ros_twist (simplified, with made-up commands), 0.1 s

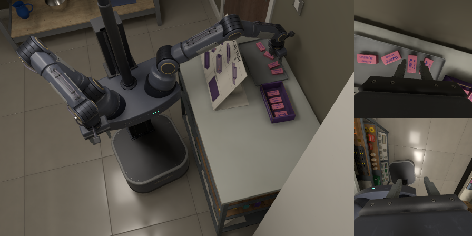R 317 -226 283, 0 0 -100, 0 -100 0, 60. L 164 801 65, 0 21 -98, 100 -3 0, 36. Base. Camera 1081 -146 1545, -48 17 -86, 43 90 -6

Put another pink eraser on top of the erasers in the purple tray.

right_twist: {linear: {x: 0.000, y: 0.000, z: 0.000}, angular: {x: 0.00, y: 0.00, z: 0.00}}
right_gripper: {position: 0.060}
left_twist: {linear: {x: -0.001, y: 0.008, z: -0.086}, angular: {x: -0.04, y: -0.07, z: -0.01}}
left_gripper: {position: 0.039}
cmd_vel: {linear: {x: 0.000, y: 0.000}, angular: {z: 0.00}}
